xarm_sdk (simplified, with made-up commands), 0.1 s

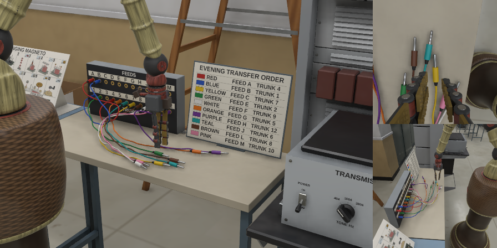R 528 -162 96, 0 -2 -100, -95 -31 0, 22. Base. Camera -638 -1324 803, 70 62 -36, 66 -75 -1
arm.set_servo_cartesian([528.1, -162.2, 96.3, 179.7, -1.3, -72.2])
arm.set_gripper_position(143)
base.move(0.0, 0.0, 0.0)

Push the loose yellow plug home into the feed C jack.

arm.set_servo_cartesian([524.8, -152.6, 63.6, 179.7, -1.7, -72.2])
